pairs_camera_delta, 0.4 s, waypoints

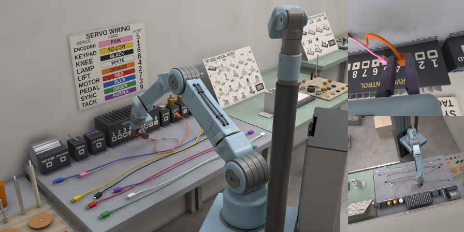R -188 80 1827, -26 68 68, -74 30 -59, 16. Base. Camera 1705, -3 -91 -41

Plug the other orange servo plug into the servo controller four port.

position x=+5 y=+8 z=+46 rotation rx=+0.5 ry=+0.3 rz=+0.1 grip=-16 | base forward=+0 left=+0 turn_left=+0.0
